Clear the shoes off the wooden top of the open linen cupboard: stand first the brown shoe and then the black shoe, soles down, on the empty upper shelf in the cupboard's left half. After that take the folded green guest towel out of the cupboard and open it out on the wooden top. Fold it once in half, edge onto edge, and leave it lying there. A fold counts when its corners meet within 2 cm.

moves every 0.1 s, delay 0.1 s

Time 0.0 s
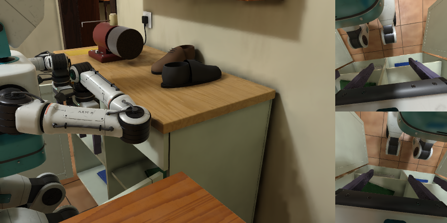C524 R433642489500600500443500582128e480593434 L397647542500600500443500582128e360598604

hold
R500498500 L500498500
R500491500e500491500 L500491500e500491500
R500483500e500483500 L500483500e500483500
R500477500e500478500 L500477500e501478500
R500477500e500479501 L500477500e501479500
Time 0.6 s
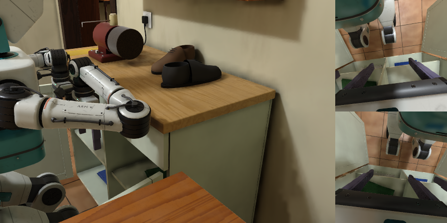C524 R433635489500600500443500582128e480587434 L397640542500600500443500582128e360592604

R500478500e500479501 L500478500e501480500
R500483500e500482500 L500483500e500483500
R500484500e500484500 L500484500e500483500
R500484500e500484500 L500484500e500483500
R500485500e500485500 L500485500e500484500
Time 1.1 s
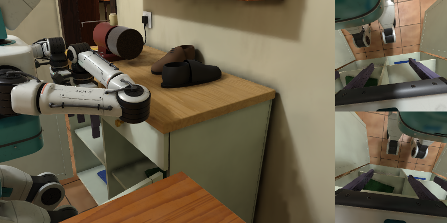C524 R433625489500600500443500582128e480577434 L397630542500600500443500582128e360581604

R500488500e500487500 L500487500e499487500
R500493500e499490499 Le498490500
L500498500
hold
L500500500
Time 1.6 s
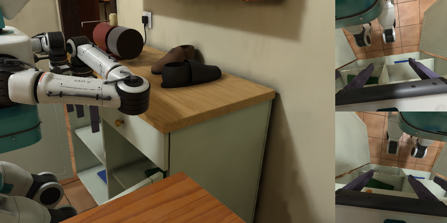C524 R433621489500600500443500582128e480573434 L397627542500600500443500582128e360577604

hold
R500499500 L501499500
R499493505500495502500e501492503 L505489500498503500500e499487502
R499486512501489504500e501483505 L510477500496508499500e498471503
R498481514501485504500e501478506 L513466498495512498500e498465504
R497479512502483504500e500478505 L514460496494515498500e502473501
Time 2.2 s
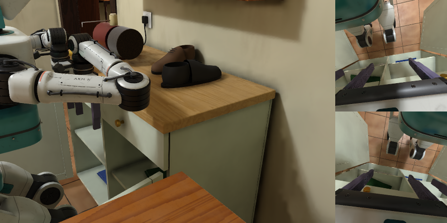C524 R433617493496600500434497575128e481566436 L400620542501600496450503586128e360567606

R497478510502482503500 L512459493495517497500
R496479507502482502500 L508463490496517496500
R495479504503482501500e499487504 L505467488498517496500e507478496
R495478502504483500500e498478499 L503471488500518496500e506473495
R495478500504483499500e498481499 L502474488501518495500
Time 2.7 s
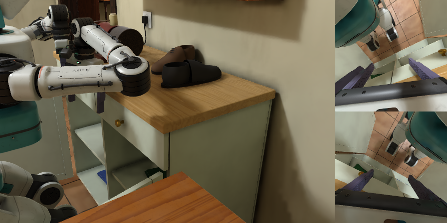C524 R431605497492600503413492548128e480557438 L405599537505599489480512597128e363555604

R494480499503483499500e498485501 L502477489502517495500
R495481498503483498500e499490502 L504481491503517495500e507481493
R496480498504483498500e498488498 L506483492503517495500e504479493
R497482498505483497500e497483493 L508486494504517496500e506485494
R499484498505483497500e497486493 L510489496504517496500e507488493
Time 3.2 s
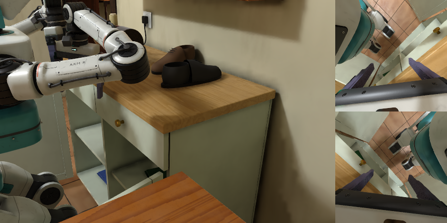C524 R428594496494599508402492516128e479549436 L407588531510599491515507599128e368545599

R502486499504483496500 L512492498505517495500e503486494
R504487501504483495500 L513493500505516495500e503488494
R507490502504483495500e499493491 L514494501506516496500
R511492503504484495500e498492487 L516495502506517496500e507493494
R513494503504484495500e499498489 L517496502506517496500e502488494
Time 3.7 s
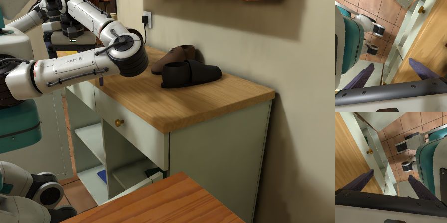C524 R430587496498599515402501482128e478545433 L414583531516599497546495588128e371540596

R515495504504483494500 L518496504507516496500e503490494
R517496504503483494500 L518496504508516497500
R519497504503484493500e500503491 L519496505508516498500e507493493
R520497503502484493500e498497486 L520496505508516498500e502487492
R521497502502484493500e498499486 L520495505508516497500e503489492
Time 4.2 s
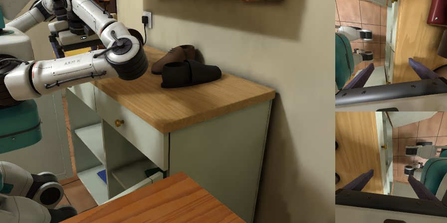C524 R439584498504598522413514453128e478546427 L424581533521598505571481568128e373535592

R522497502502484493500 L520495506509516497500
R522496501501483492500 L521495506509516498500
R523496501500483491500 L521495506510515499500
R523496500500484492500e498500490 L522495506510515498500
R523496499500485492500e496495486 L522495506510515498500e503489491
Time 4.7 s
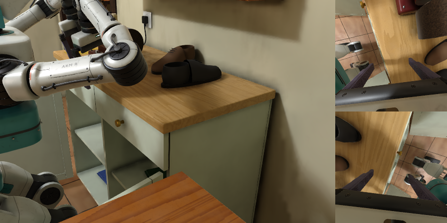C524 R452583499510596526435526428128e478549421 L436578537527595515587470539128e378533587

R524495498499485491500e497497487 L522494507510515499500e500485490
R523495498499484491500 L523493506511515499500e504489489
R524495498499484491500 L524494506511515499500
R523495497498484491500 L524493506511515499500
R523495496498485490500 L524493507511514499500
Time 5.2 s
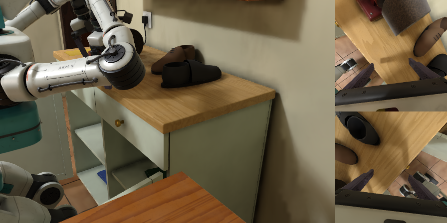C524 R465580498517594528465533412128e477549416 L449575540534591525593464505128e381528582

R523495496498485490500 L525493507511514499500
R523494496498485491500 L525493507512514500500
R522494496498485491500 L525493508512514500500
R522493495498485490500 L526493508512514500500
R522493495497485490500 L526494509512514500500
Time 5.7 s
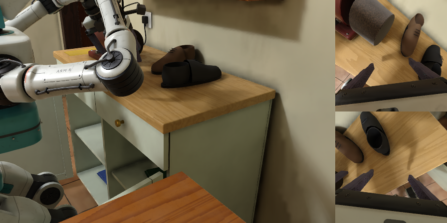C524 R478577496525592531498533406128e476551411 L462571545541585534590467472128e386527576

R522493494497485490500 L526494509512514500500
R521493494497485490500 L526495510513513500500e504497492
R520492494496485490500 L526495510513513501500e504497492
R520492494496485490500 L526495512513513501500e505502494
R520492494496486490500 L526497513513513501500e507507497
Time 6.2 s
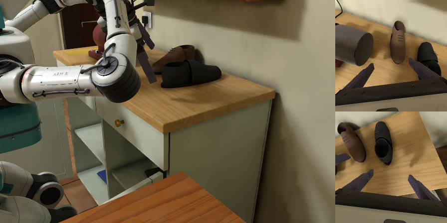C524 R489572493533588534531524408128e475553406 L477568550549577542580480443128e389527572

R520492493496486490500 L526498512513513501500
R520491493496485490500 L526498512513513501500
R520491493496485490500 L523498511511511501500
R520491493496486490500 L518499509509508501500
R516493494496488491500 L510500505505505500500
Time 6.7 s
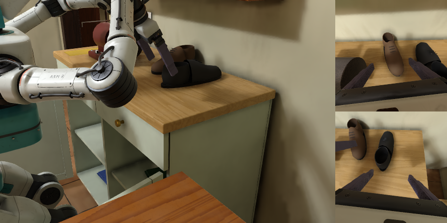C524 R501568489539584538559509419128e473554401 L490567557557568546565498424128e392530570

R512494495497491493500 L503500501
R507496497498495496500 L500499501500500500500
R503498499499498498500
hold
R499500500
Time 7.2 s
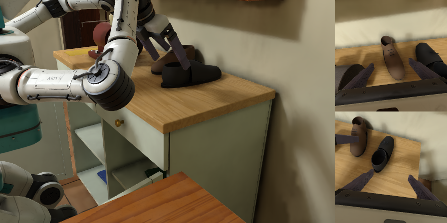C524 R505565487542582539568500427128e472554400 L492567558558567547563500422128e392530570

L500501500
L505507503
L510515506
L516522509500499500500
L519526511
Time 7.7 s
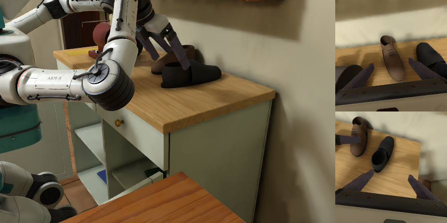C524 R505565487542582539568500427128e472554400 L495572560558567547563500422128e395533569

L519526511
L517525511
L515521510500499499500
L513517509
L510513507
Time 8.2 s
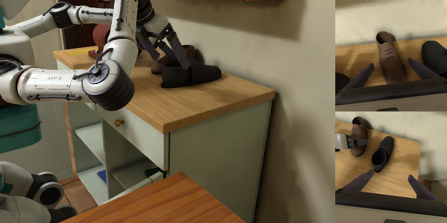C524 R505565487542582539568500427128e472554400 L505585566557567548564500423128e400542567

L507510506500500500460
L504507504500501500460
L502502501501501500460
L500499500501500500460
L500499500500500500464
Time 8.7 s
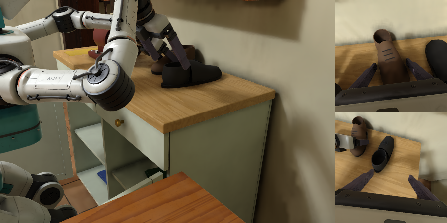C524 R505565487542582539568500427128e472554400 L507589568557567548564501423094e401544567

hold
hold
hold
L501499500
L497491498500500499500e497491500
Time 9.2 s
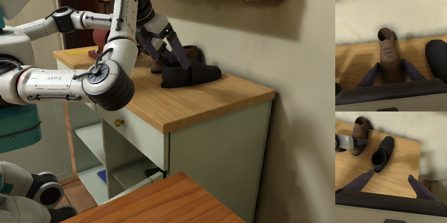C524 R505565487542582539568500427128e472554400 L507589568557567548564500423082e401544567

L492482494
L491478493
L492479494
L494487497
hold
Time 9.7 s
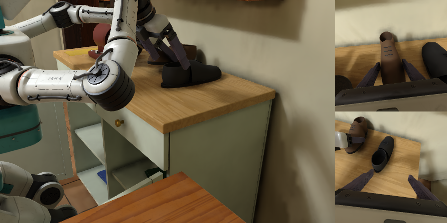C524 R505565487542582539568500427128e473554400 L504580565557567547564500423081e398538568

hold
L497504497
R500500500 L494510494
L492514492
L492514492
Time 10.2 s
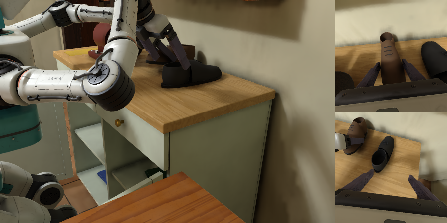C524 R505566487542582539568500427128e473554400 L502583564558566548564500423081e398539569

L493512493
L494510495500500501521
L496506497
hold
hold
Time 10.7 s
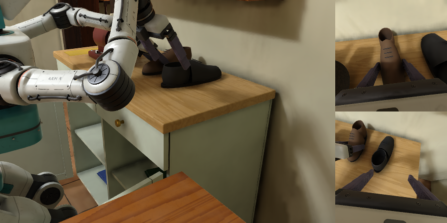C524 R505566487542582539568500427128e473554400 L499588561557567548564501423081e398541570

L501500501
L505501504
L509501507
L511501509
L512501509
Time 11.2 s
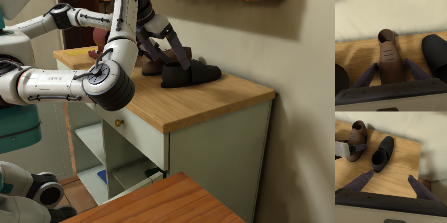C524 R505566487542582539568500427128e473554400 L501588563557567548564501423102e399542569

L510501508
L508500506
L504500504
hold
hold
